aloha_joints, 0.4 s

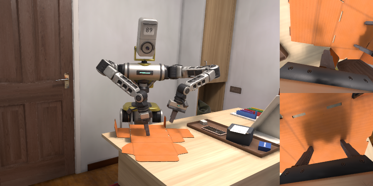R joints 102 12 -127 84 -64 48 -32, 468 -11 16, 0 21 -98, -100 0 0, 89. L joints 102 51 -117 115 -81 56 -122, 390 149 54, 0 -30 -95, 1 -95 30, 0. Torso joints 420. Base. Camera 1751 -172 507, -98 8 -20, 8 100 4
[1.785, 0.891, -2.051, 2.011, -1.411, 0.970, -2.122, 0.00, 1.786, 0.204, -2.213, 1.464, -1.123, 0.836, -0.552, 0.81, 0.420, 0.000, 0.000, 0.000]

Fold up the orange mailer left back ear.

[1.783, 0.746, -2.058, 1.744, -1.372, 1.102, -2.232, 0.00, 1.768, 0.198, -2.224, 1.458, -1.133, 0.821, -0.552, 0.81, 0.419, 0.000, 0.000, 0.000]
